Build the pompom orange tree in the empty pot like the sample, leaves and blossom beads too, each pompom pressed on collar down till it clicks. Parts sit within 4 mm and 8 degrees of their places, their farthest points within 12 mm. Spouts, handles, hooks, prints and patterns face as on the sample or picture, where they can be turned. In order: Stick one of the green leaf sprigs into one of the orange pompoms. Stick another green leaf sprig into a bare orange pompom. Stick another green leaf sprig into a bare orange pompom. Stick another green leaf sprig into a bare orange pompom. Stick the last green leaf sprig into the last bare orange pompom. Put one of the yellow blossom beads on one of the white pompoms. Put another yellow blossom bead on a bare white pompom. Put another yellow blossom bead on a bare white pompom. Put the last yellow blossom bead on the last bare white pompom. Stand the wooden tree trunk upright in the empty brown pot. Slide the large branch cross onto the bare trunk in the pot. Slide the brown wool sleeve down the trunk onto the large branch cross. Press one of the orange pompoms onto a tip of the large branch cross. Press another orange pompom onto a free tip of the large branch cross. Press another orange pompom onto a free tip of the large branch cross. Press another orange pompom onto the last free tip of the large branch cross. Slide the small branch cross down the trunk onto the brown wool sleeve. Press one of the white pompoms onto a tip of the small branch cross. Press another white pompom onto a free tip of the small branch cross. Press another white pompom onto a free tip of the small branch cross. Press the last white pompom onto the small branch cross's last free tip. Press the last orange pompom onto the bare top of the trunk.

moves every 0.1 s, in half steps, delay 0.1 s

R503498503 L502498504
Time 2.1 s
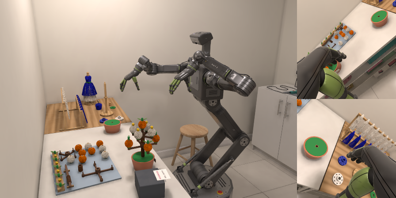C517 R469609683500600499402500479096t515488623i521606624m504606625r487607622l472604602e509588759 L550593607500600500598500521096t515512623i521394624m504394625r487393622l472396602e629577571

hold
R503500503497500497500
R506504500494500495500
R510508501491500492500e501504508
R514512499486500488500e501504517
R520514498483500483500e502506520
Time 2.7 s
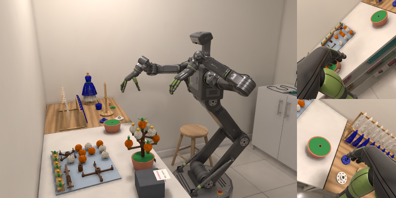C517 R470611682505600494402503479096t515488623i521606624m504606625r487607622l472604602e509589760 L550593607501600500598499521096t515512623i521394624m504394625r487393622l472396602e629577570

R525516495480500480500e503510524
R528516495475502476500e504512527 L502496501
R534516495472504471500e505516531
R539514494469504466500e507518535
R544506495466506463500e509516539
